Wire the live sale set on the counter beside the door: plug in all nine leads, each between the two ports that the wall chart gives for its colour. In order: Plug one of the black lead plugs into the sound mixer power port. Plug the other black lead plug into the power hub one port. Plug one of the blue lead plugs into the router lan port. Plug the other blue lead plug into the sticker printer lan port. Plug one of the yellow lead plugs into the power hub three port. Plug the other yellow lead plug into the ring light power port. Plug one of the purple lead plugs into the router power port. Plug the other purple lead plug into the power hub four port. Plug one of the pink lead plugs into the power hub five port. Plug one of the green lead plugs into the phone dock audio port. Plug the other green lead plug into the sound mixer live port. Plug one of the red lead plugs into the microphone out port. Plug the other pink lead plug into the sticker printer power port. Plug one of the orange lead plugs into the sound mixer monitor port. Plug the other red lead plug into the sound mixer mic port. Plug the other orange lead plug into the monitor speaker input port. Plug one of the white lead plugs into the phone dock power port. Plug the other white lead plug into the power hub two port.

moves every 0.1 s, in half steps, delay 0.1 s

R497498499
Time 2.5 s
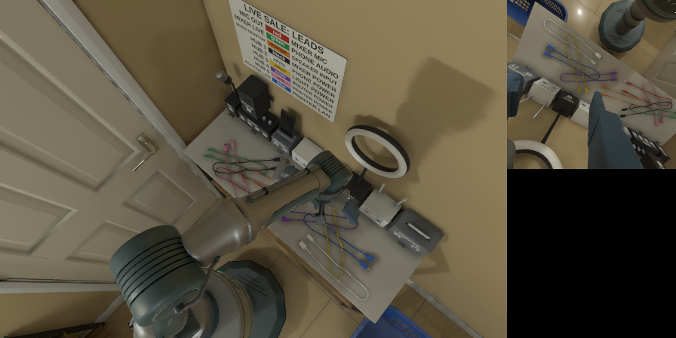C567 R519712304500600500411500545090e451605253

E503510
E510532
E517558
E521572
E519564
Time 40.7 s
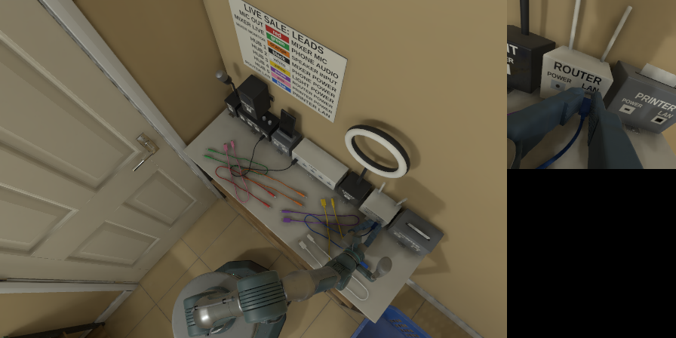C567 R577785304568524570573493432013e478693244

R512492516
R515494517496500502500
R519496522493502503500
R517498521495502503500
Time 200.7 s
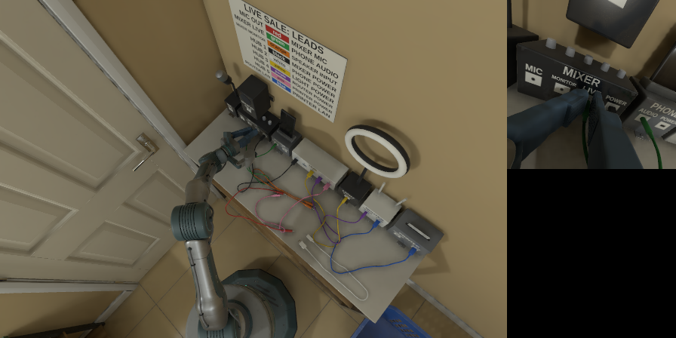C567 R462785411569524568572489431007e426709293

R502492499504500499500
R504492500508500493500
R505492502511500490500
R508492506
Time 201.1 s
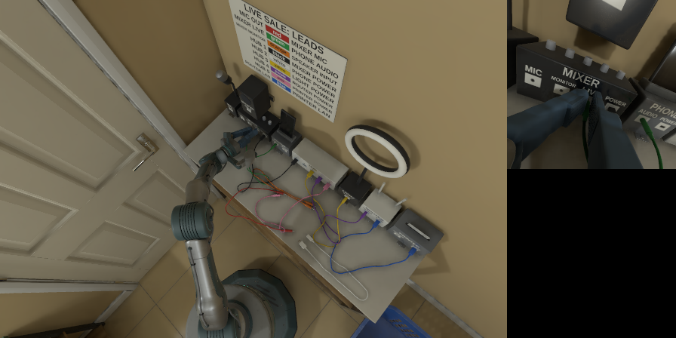C567 R462785411569520569572490431007e425710294

R513494511505500497500
R515494513
R516496515
hold
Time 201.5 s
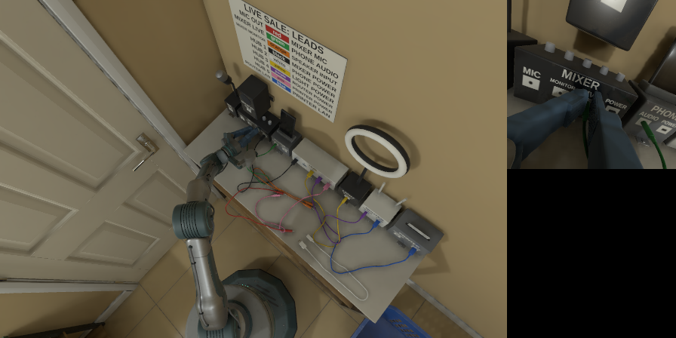C567 R463784413570517569571490431007e426712295

R510496508
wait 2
R507496503
R502496498
R501496496
hold
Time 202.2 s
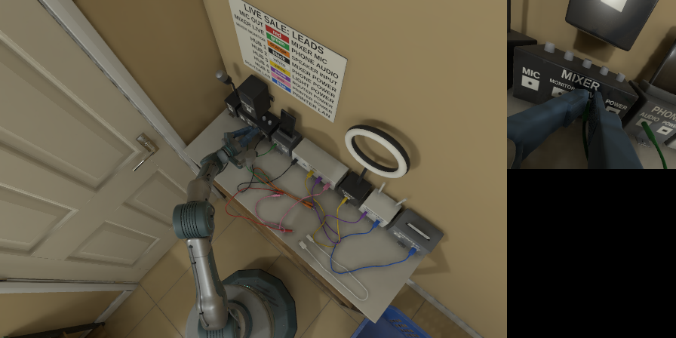C567 R463784413570517570572490431007e426712296

hold
R503496497500502500510
R503494495500502500509
R500484492
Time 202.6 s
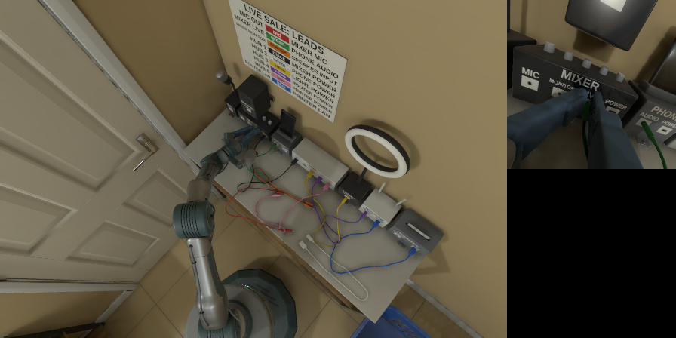C567 R463784412570517569571490430016e426712295

R495474489
R488462484
R487456480
R489446470505504503500
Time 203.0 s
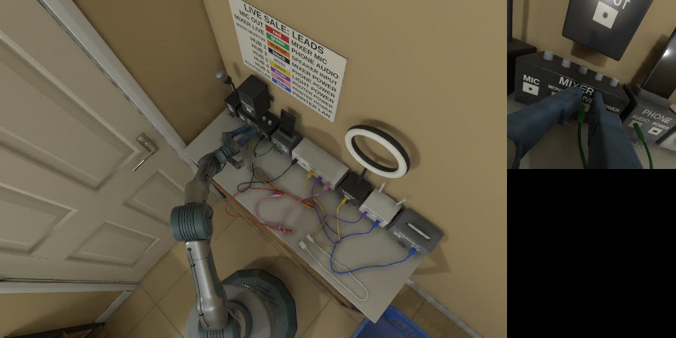C567 R462779410570517569571490430016e425709293

R494444452510512508500
R498446421513524511500
R505454390510534513534
R511466373507538512500
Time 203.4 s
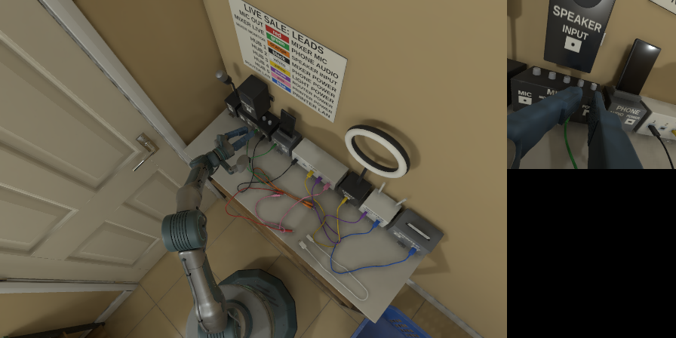C567 R461768398577517562563499422016e423700285

R514478365503538513500
R516490363499540511500
R517494362496542509500
R517502363495542509500
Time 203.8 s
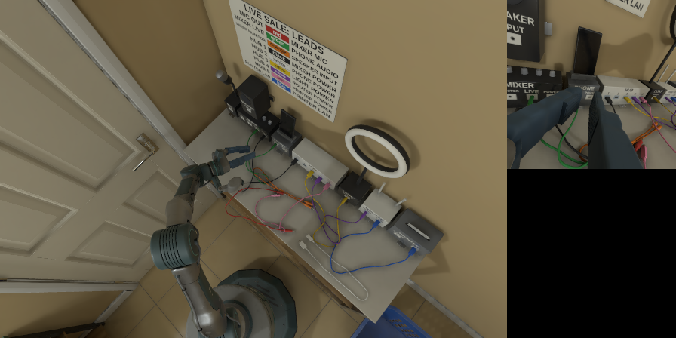C567 R464765371588523541541505409016e422691273

R517506362494544509500
R518510361490546508500
R515512363487550508500
R513516367487554509500
